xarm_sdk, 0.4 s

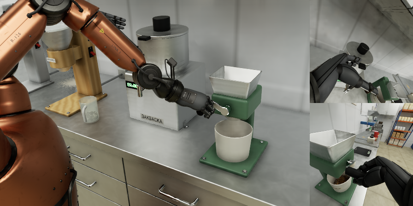R 615 13 233, 47 47 -75, 70 -72 -2, 15, tips 10 24 106, 17 53 107, 3 49 105, -10 49 103. L 398 344 457, 78 -58 -22, -52 -81 26, 81, tips 13 10 103, 18 -89 104, 3 -89 105, -11 -90 102. Camera 358 -772 658, 12 89 -44, 98 -17 -8
right.set_servo_cartesian([615.1, 12.6, 233.5, -178.7, -41.5, 43.2])
right.set_gripper_position(155)
right.move_thumb(9.9, 23.8, 105.6)
right.move_index(17.2, 52.9, 107.0)
right.move_middle(3.3, 49.4, 105.3)
right.move_ring(-10.5, 48.6, 102.5)
left.set_servo_cartesian([397.7, 343.5, 456.6, 129.8, -70.0, 15.5])
left.set_gripper_position(850)
left.move_thumb(12.6, 10.3, 103.3)
left.move_index(17.8, -89.0, 104.3)
left.move_middle(3.3, -89.5, 105.3)
left.move_ring(-10.6, -90.1, 102.1)

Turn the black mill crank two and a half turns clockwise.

right.set_servo_cartesian([658.5, -7.1, 249.4, -179.2, -42.0, 43.7])
right.set_gripper_position(0)
right.move_thumb(14.5, 35.6, 103.1)
right.move_index(17.4, 40.8, 102.5)
right.move_middle(3.5, 48.9, 105.5)
left.set_servo_cartesian([396.4, 344.6, 456.2, 129.8, -70.0, 15.5])
